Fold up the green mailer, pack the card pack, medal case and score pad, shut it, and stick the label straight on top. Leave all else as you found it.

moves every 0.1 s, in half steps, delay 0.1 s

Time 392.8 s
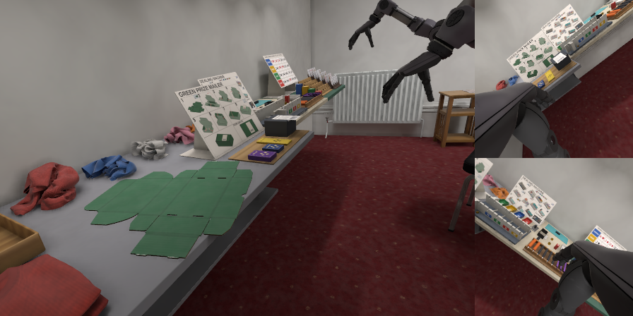C521 R681506678500600500414500551096t515488623i526605624m505606625r484606622l460602603e755499621 L629544465500600500586500449096t515512623i526395624m505394625r484394622l460398603e694466390

hold
B500502500
B502506501
B503511502
B505517502
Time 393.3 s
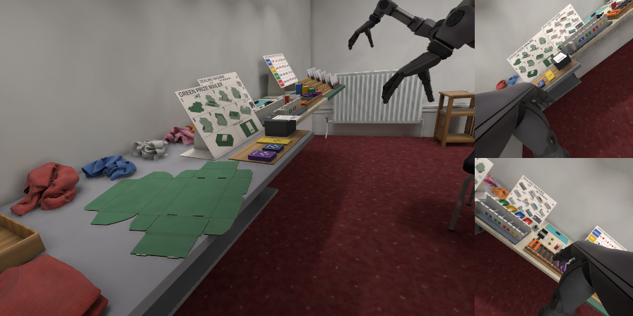C521 R679506676500600500414500551096t515488623i526605624m505606625r484606622l460602603e753499619 L627544464500600500586500449096t515512623i526395624m505394625r484394622l460398603e693466388

B506523503
B508530504
B509535505
B510539505
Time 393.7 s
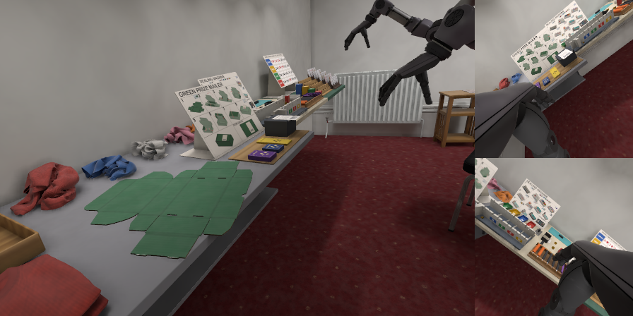C521 R669506667500600500413500550096t515488623i526605624m505606625r484606622l460602603e744499610 L619544453500600500587500450096t515512623i526395624m505394625r484394622l460398603e686466379

B512544505
B513549506
B514554507
B515557508
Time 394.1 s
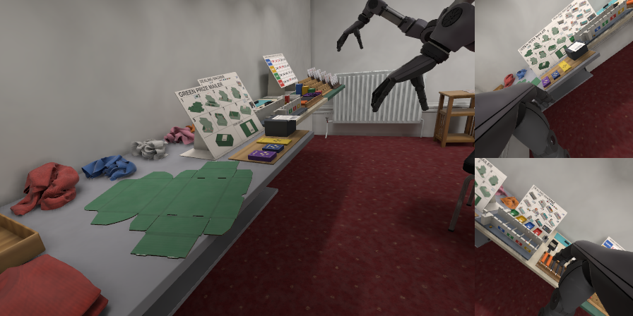C521 R651506650500600500413500548096t515488623i526605624m505606625r484606622l460602603e727499596 L605544436500600500587500452096t515512623i526395624m505394625r484394622l460398603e673466363

B516561508
B517564509
B518567509
B518570509
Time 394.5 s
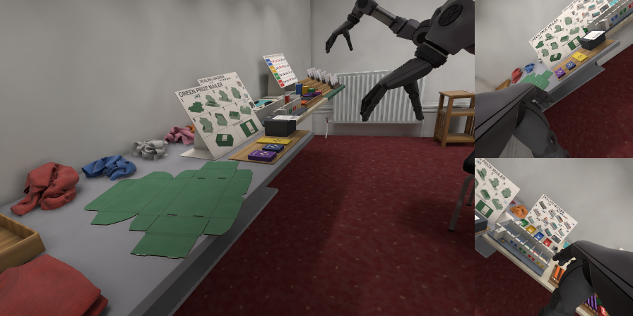C521 R628506628500600500411500546096t515488623i526605624m505606625r484606622l460602603e705499575 L588544413500600500589500454096t515512623i526395624m505394625r484394622l460398603e657466342

B518571509
B519573510
B519574510
B519573509
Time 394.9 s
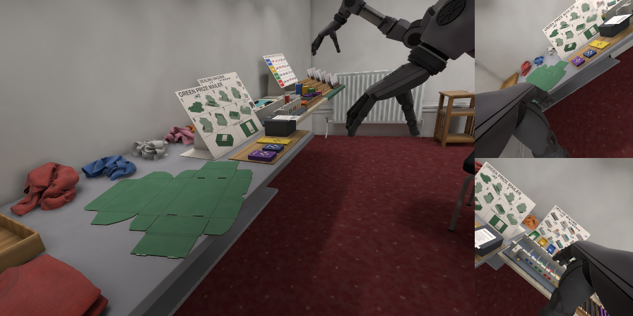C521 R599506599500600500410500543096t515488623i526605624m505606625r484606622l460602603e681499552 L565544383500600500590500457096t515512623i526395624m505394625r484394622l460398603e640466317

B519574509
B519574510
B519573510
B519571509
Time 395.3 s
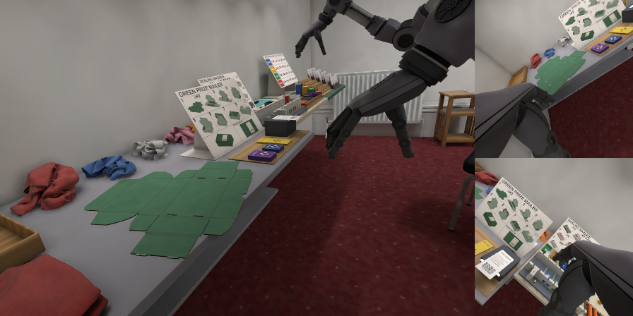C521 R577506575500600500409500541096t515488623i526605624m505606625r484606622l460602603e657499527 L549544358500600500591500459096t515512623i526395624m505394625r484394622l460398603e623466291

B518569509
B517566509
B516562508
B516559508
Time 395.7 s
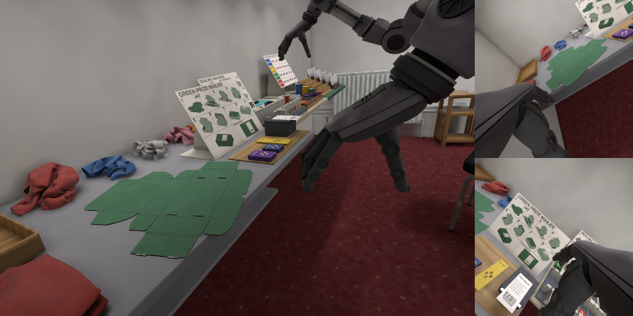C521 R553506548500600500408500539096t515488623i526605624m505606625r484606622l460602603e636499504 L531545330500600500592500461096t515512623i526395624m505394625r484394622l460398603e608466268

B515558508
B514553507
B513549506
B511543505
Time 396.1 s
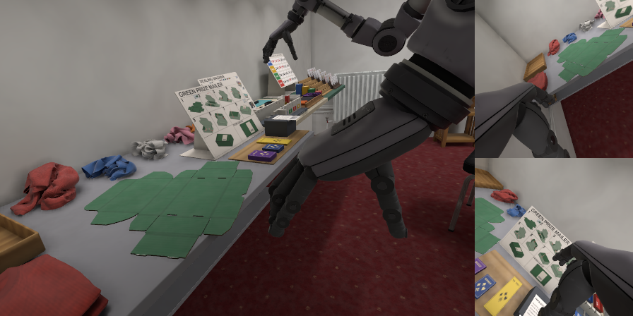C521 R535506527500600500407500537096t515488623i526605624m505606625r484606622l460602603e620499485 L518544309500600500593500463096t515512623i526395624m505394625r484394622l460398603e596466248

B510537505
B508532505
B506528504
B504522503
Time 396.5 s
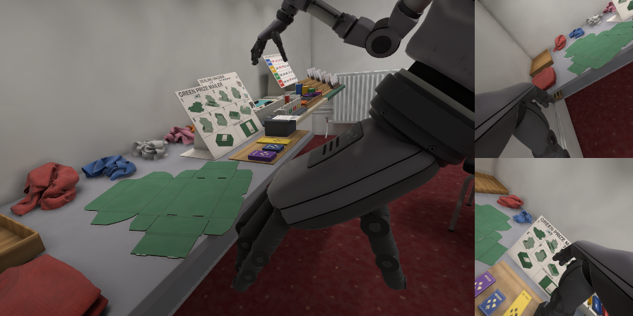C521 R526506516500600500407500536096t515488623i526605624m505606625r484606622l460602603e610499473 L511544298500600500593500464096t515512623i526395624m505394625r484394622l460398603e589466235

B503517502
B502511501
hold
hold
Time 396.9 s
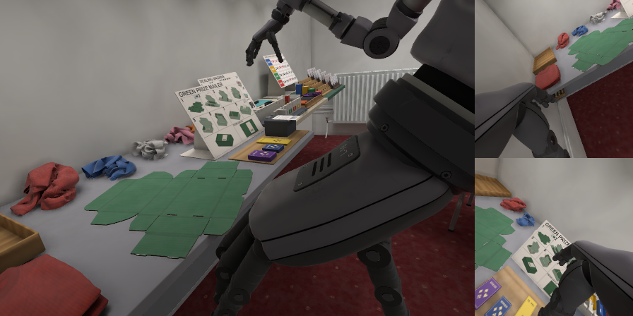C521 R524506511500600500406500535096t515488623i526605624m505606625r484606622l460602603e607499468 L509544293500600500594500465096t515512623i526395624m505394625r484394622l460398603e587466231

hold
hold
hold
R488508492509478500500 L486504489497498503500
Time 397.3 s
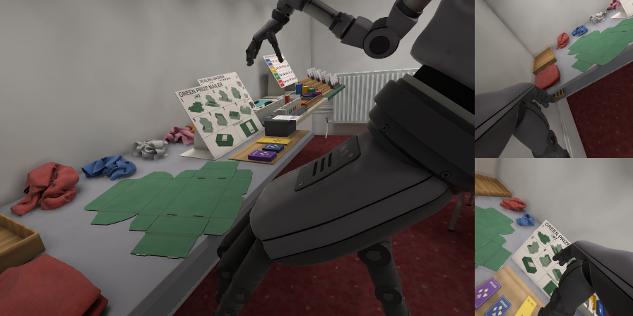C521 R524506512500600500406500535096t515488623i526605624m505606625r484606622l460602603e607499468 L509544293500600500594500465096t515512623i526395624m505394625r484394622l460398603e587466231

R475516487517456503500 L475508478495496504500
R467518484522446505500 L469510475494496505500
R467516484523446507500 L470510476494498505500
R469514485524448509500 L474512481495498504500
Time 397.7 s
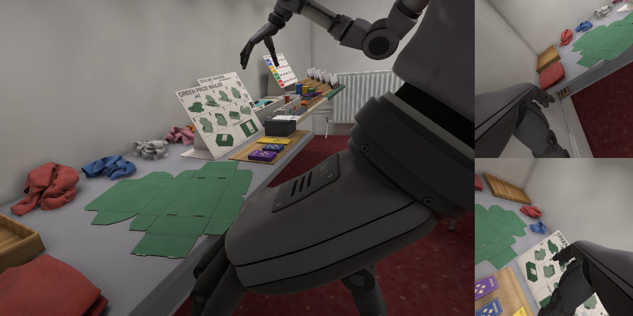C521 R517510509494599514400494500096t515488623i526605624m505606625r484606622l460602603e605499466 L503546288497600496594502467096t515512623i526395624m505394625r484394622l460398603e590474234

R467514486525450511500 L475512483495496504500
R465514485525452513500 L476512485495496504500
R465512485526454515500 L476514486495498502500
R465510485527456516500 L477516488
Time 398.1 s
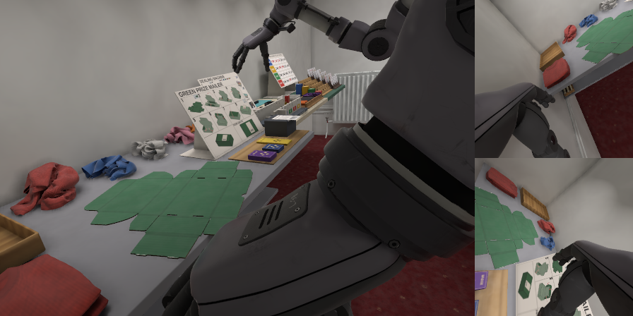C521 R509512506478594527407489464096t515488623i526605624m505606625r484606622l460602603e604500465 L498549285495600493595503469096t515512623i526395624m505394625r484394622l460398603e592482238

R465510485530458517500 L479516492
R463508486531458519500 L480516496498498501500
R463506486531462519500 L482516499
R463502486531462521500 L482518504498500501500
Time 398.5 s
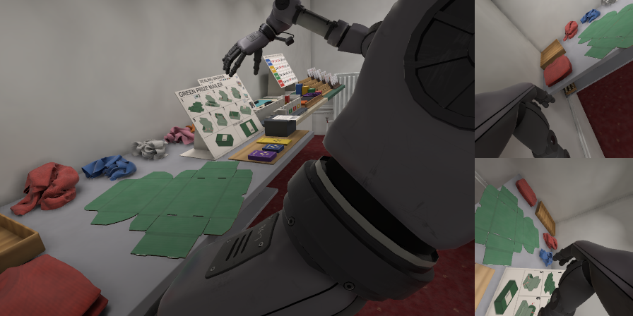C521 R501513504457582537424489436096t515488623i526605624m505606625r484606622l460602603e602501462 L494553283495599491595503469096t515512623i526395624m505394625r484394622l460398603e592490244

R463500486532464523500 L481518506499502498500
R463498486532468523500 L481520511499504498500
R463498486533470525500 L482518514502504499500
R465496485533472525500 L484518518502504499500
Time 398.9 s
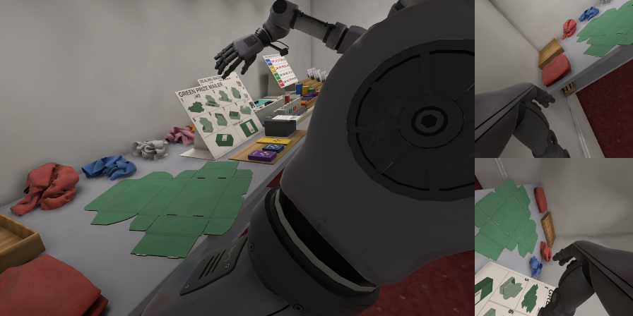C521 R491512500432561542446497416096t515488623i526605624m505606625r484606622l460602603e601502460 L490557286495600492594502467096t515512623i526395624m505394625r484394622l460398603e590498251

R467496484534474527500 L483518521501504497500
R467494486534476527500 L483518525501506497500
R470494487533478525500 L482518528504506498500
R481494493522488514500 L483518532504506498500
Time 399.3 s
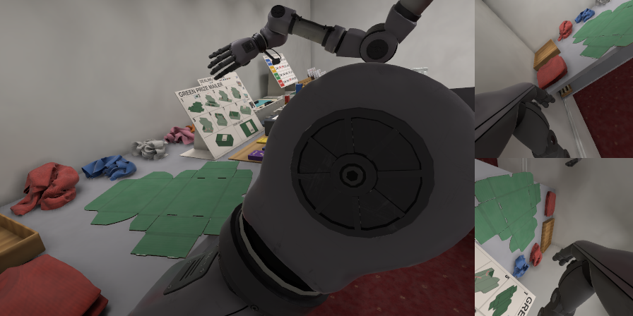C521 R484510497417538541460509409096t515488623i526605624m505606625r484606622l460602603e600502459 L486561291497600494593501463096t515512623i526395624m505394625r484394622l460398603e588505260

L483518536504508498500
R498498501501500502500 L484514542505510498500
L483512545506510499500
L482512548506510499500
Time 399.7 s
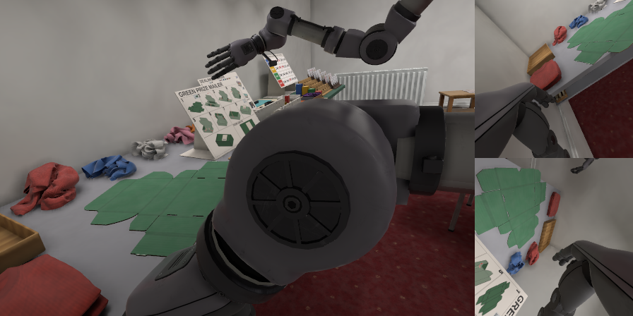C521 R483510497416536541460510409096t515488623i526605624m505606625r484606622l460602603e599502458 L482564300498600498590501457096t515512623i526395624m505394625r484394622l460398603e584511269

L483512551506512499500
L482508554506512499500
L481506557506514499500
L483504560506514499500
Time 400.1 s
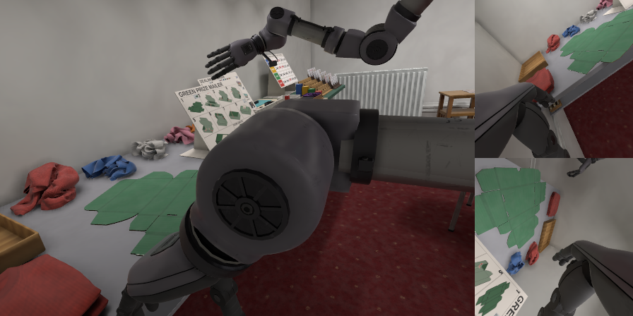C521 R484510497416536541460510409096t515488623i526605624m505606625r484606622l460602603e599502458 L479566311498600502586502449096t515512623i526395624m505394625r484394622l460398603e579515279

L483502565507514501500
L483500569509516500500
L482498572510518502500
L482492572508516503500
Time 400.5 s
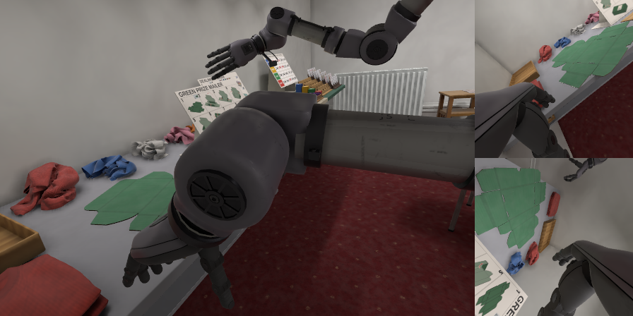C521 R484510497416536541460510409096t515488623i526605624m505606625r484606622l460602603e599502458 L475566325498600508580506440096t515512623i526395624m505394625r484394622l460398603e574517290

L484490577508518503500
L486488581511518504500
L484486582511520504500
L487482583509520505500
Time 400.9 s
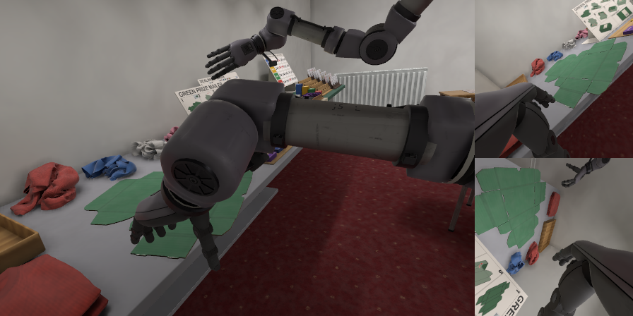C521 R484510497416536541460510409096t515488623i526605624m505606625r484606622l460602603e599502458 L472564342497599515570512430096t515512623i526395624m505394625r484394622l460398603e568518302

L487476585510520507500
L490474586511520506500
L491470587511522506500
L491468587510522508500
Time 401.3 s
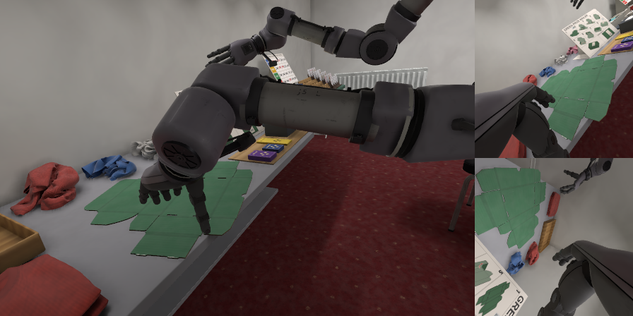C521 R484510497416536541460510409096t515488623i526605624m505606625r484606622l460602603e599502458 L470558360496597522558520421096t515512623i526395624m505394625r484394622l460398603e563516313

L491464592511524510500
L495460592511524510500
L497456591511522510500
L500452592511524510500
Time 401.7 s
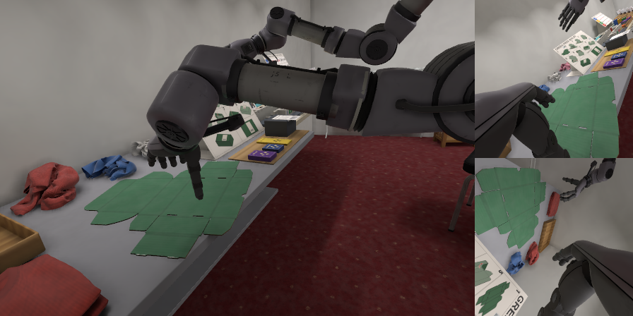C521 R484510497416536541460510409096t515488623i526605624m505606625r484606622l460602603e599502458 L468549383492595532540532414096t515512623i526395624m505394625r484394622l460398603e558513325

L501452591512524512500
L505446594513524514500
L508450586512522512500
L505466555508514507500
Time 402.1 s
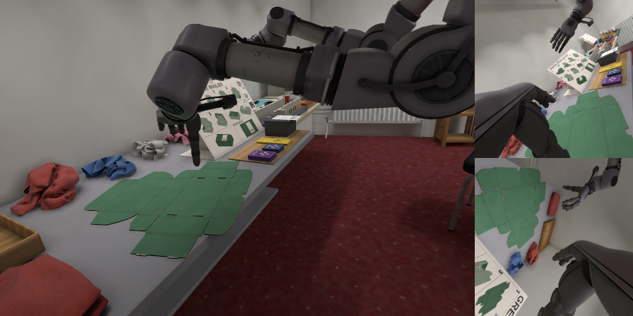C521 R484510497416536541460510409096t515488623i526605624m505606625r484606622l460602603e599502458 L469538402490591541522542412096t515512623i526395624m505394625r484394622l460398603e554508336

hold
hold
L501500497500500500500
R501500502
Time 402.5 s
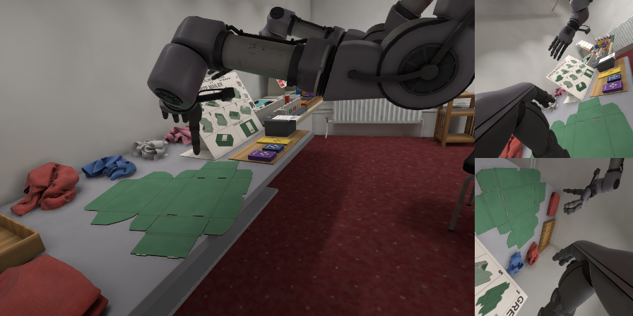C521 R484510497416536541460510409096t515488623i526605624m505606625r484606622l460602603e599502458 L469537402490591541521542412096t515512623i526395624m505394625r484394622l460398603e553507337

Lt517491502i501493497m500497500
Lt548461497i502480490m500484497r499492498l500498499
Lt559431479i503471482m500471491r498479491l499493496
Lt537412459i504469476m500463482r497474486l497486489
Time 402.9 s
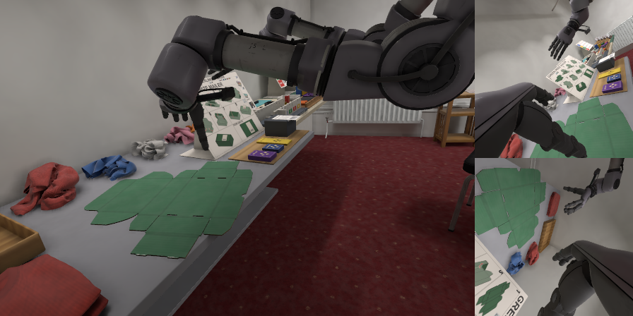C521 R484510497416536541460510409096t515488623i526605624m505606625r484606622l460602603e599502458 L469537402490591541521542412086t562478620i528377616m505377622r483384619l460396602e553507337

Lt498421456i502481482m500470481r497473481l497485487
Li501491490m500485488l497486486
Lm500493493r499490491
Lt491493497i500498498r500496495
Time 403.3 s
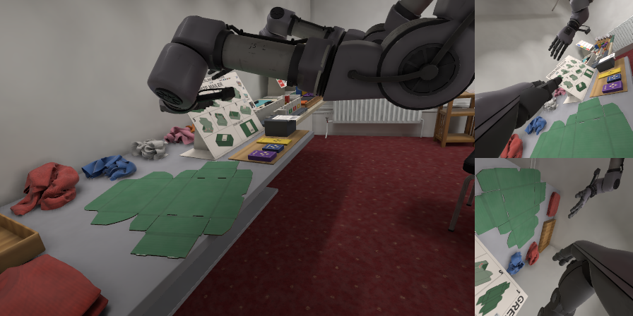C521 R484510497416536541460510409096t515488623i526605624m505606625r484606622l460602603e599502458 L469537402490591541521542412032t562401577i530358598m505349604r480357600l457381590e553507337

Rt512505501i501509496m500492500r501494500l501495503 Lt493495498
Rt517516501m500481501r501485502l502489505
Rt513529502m500481500r502481503l503485506 Lt497498499
Rt505541500i501508496m500486502r502481501l503484505
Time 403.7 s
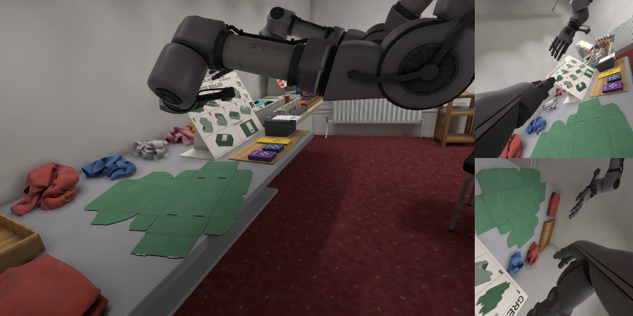C521 R484510497416536541460510409075t530509625i527612622m505588626r485590624l463589609e599502458 L469537402490591541521542412030t556396575i530357597m505346602r480356597l456380589e553507337

Rt500543493i501508496m500481497r502481499l503484504
Rt500544484i501508496m500482496r502481498l503484502 Lt501500500
Rt501540477i501507495m500482495r502482496l503484501
Rt501534473i501507495m500483493r501482495l503484500 Lt501500500
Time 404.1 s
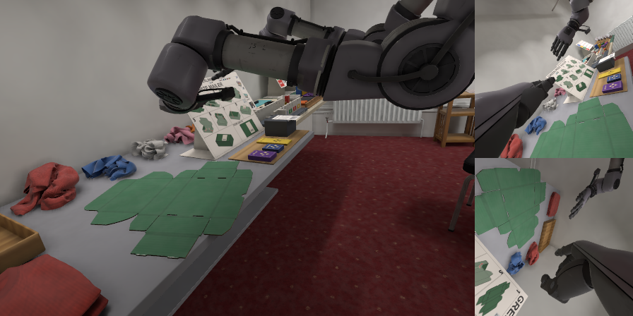C521 R484510497416536541460510409022t531558612i527620618m505569622r487568622l467571612e599502458 L469537402490591541521542412030t557397574i530357597m505346602r480356597l456380589e553507337

Rt500525477i501507495m500484492r501483494l503484498 Lt499500500
Rt500514486i501507495m500485491r501484492l503484497
Ri501507495m500486490r501485491l503484496 Lt499500500
Ri501507495m500487489r501486490l503485494
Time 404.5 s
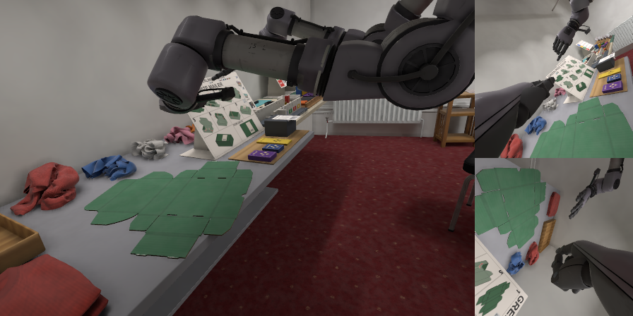C521 R484510497416536541460510409000t531582590i528624615m505549612r489547612l471551609e599502458 L469537402490591541521542412030t556396574i530357597m505346602r480356597l456380589e553507337

Ri501507495m500488488r501487489l503485493
Ri501507495m500489488r501488488l503487493
R500504500i501507494m500491487r501489488l502490493 L500506500
R500514500i501506494m500492487r501490487e500516500 L500516500e498514501
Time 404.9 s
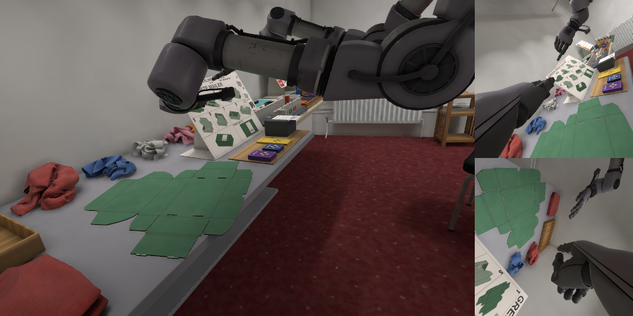C521 R484510497416536541460510409000t531582589i529631610m505534596r490531598l475533600e599502458 L469538402490591541521542412030t556396574i530357597m505346602r480356597l456380588e553507337

R500526500i501506494m500494487r500492486l501497496e500528500 L500526500e498528501
R502538499i501506494m500497489r500495489l500498496e500540500 L500536500e498538501
R500544500i501506494m500499492r500498492l500498496e500542500 L500544500e500542500
R500554500i501506494m500501494r500500494l500498496e501544497 L500552500e500544500
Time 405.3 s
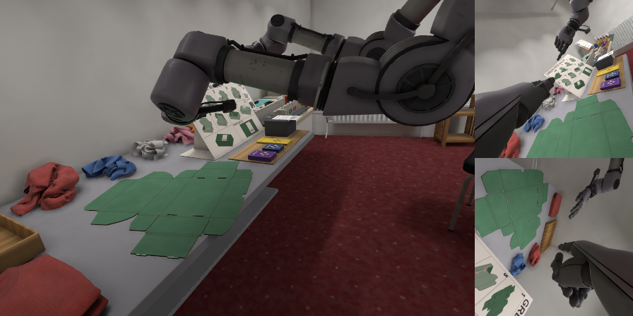C521 R484518497416536541460510409000t531582589i529635606m505529581r491523583l475529594e600510458 L469545402490591541521542412030t556396574i530357597m505346602r480356597l456380588e553514337

R500552500i501506494m500502495r500501494l500498495e499544498 L500552500e499542498
R500546500i501506494m500502495r500501495l500498495e500542500 L500546500e500542500
R500542500i501506493m500503495r500502495l500498495e500542500 L500542500e500542500
R500538500i501505494m500503495r500502495l500498495e500540500 L500538500e500540500
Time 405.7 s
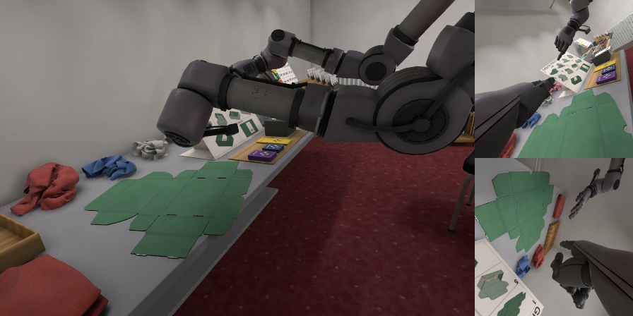C521 R484529497416536541460510409000t531582589i530642599m505532573r490525575l476526587e600519458 L469556402490591541521542412030t556396574i530357597m505346602r480356597l456380588e553523337

R500540500m500503495r500502495l500499495e500540500 L500540500e500540500
R500540500m500503496r500502495l500499495e500542500 L500542500e500542500
R500542500m500503496r500503496l500499495e500542500 L500542500e500542500
R500540500m500504496r500503496l500499495e500542500 L500540500e500542500
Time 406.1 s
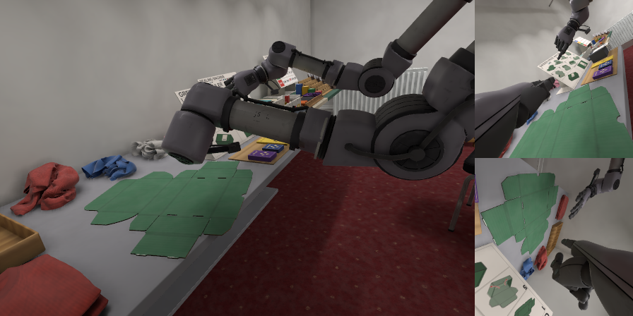C521 R484538497416536541460510409000t531582589i530645596m505536568r490528569l476525581e600528458 L469565402490591541521542412030t556396574i530357597m505346602r480356597l456380588e553532337

R500540500m500504497r500503496l500500495e500542500 L500540500e500542500
R500542500m500504497r500503496l500500496e500542500 L500542500e500542500
R500540500m500502498r500503496l500501496e500542500 L500540500e500542500
R500540500r500503496l500501496e500542500 L500540500e500542500
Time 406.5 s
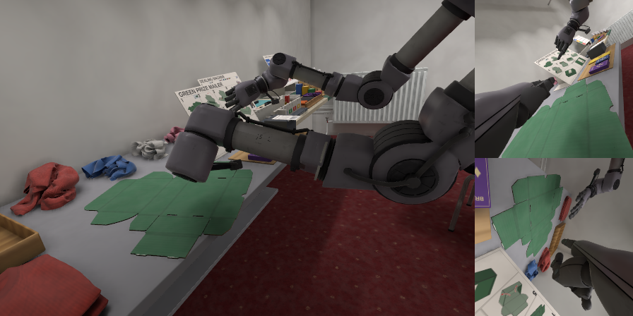C521 R484547497416536541460510409000t531582589i530645595m505540564r489532563l476525575e600537458 L469574402490591541521542412030t556396574i530357597m505346602r480356597l456380588e553541337

R500540500r500504496l500501496e500540500 L500542500e500542500
R500542500r500504497l500501495e500542500 L500542500e500542500
R500544500r500504497l500501495e500542500 L500542500e500542500
R500542500l500501495e500542500 L500540500e500542500
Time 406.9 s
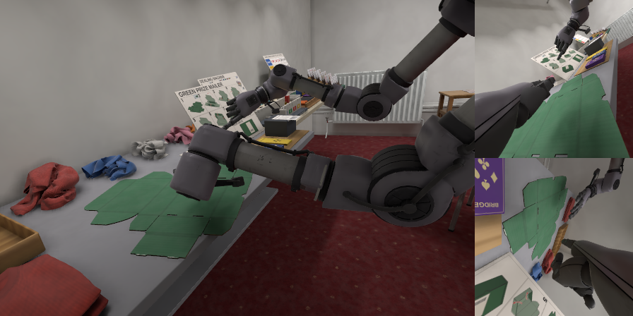C521 R484554497416536541460510409000t531582589i530645595m505540564r489537559l476526569e600546458 L469582402490591541521542412030t556396574i530357597m505346602r480356597l456380588e553550337

R500540500l500502496e500542500 L500542500e500542500
R500536500l500502496e498542501 L500538500e500542500
R500530500l499502496e499540503 L500530500e501542502
R500518500l499502496e498526501 L500516500e501528502
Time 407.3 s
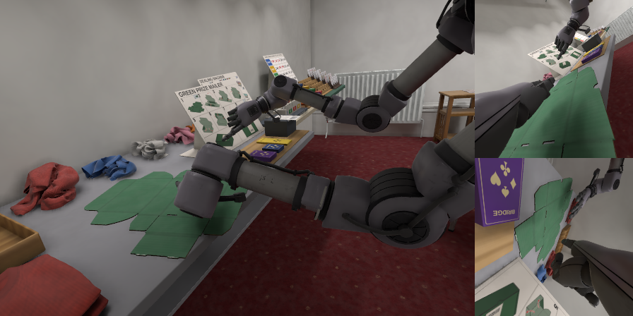C521 R484562497416536541460510409000t531582589i530645595m505540564r489538558l475529564e600554458 L469590402490591541521542412030t556396574i530357597m505346602r480356597l456379588e553559337

Rl499502496
Rl499502496
Rl499503497
Rl499503497
